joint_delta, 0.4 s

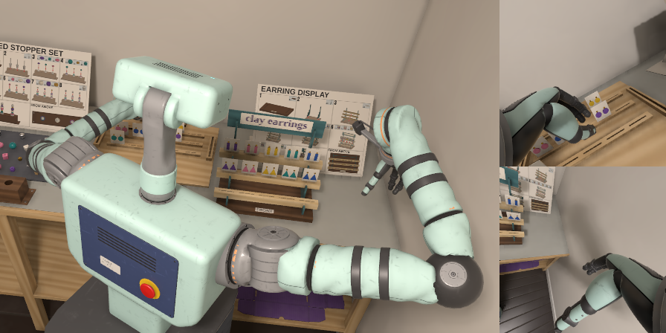R joints 77 102 -37 121 -125 128 -154, 358 -350 423, -23 13 -96, 84 -48 -26, 81, tips 13 -10 103, 18 89 104, 3 90 105. L joints 20 55 -7 96 59 -67 71, 553 414 138, 25 -29 -92, -88 -47 -9, 14, tips 13 -26 104, 18 -53 106, 4 -53 106. Torso joints 288. Base. Camera -461 -389 1089, 69 30 -65, 49 -87 11

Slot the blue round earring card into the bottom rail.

R500500500500499501499500 L532516514268634651226501t500500500i500500500m500500500 B500500500
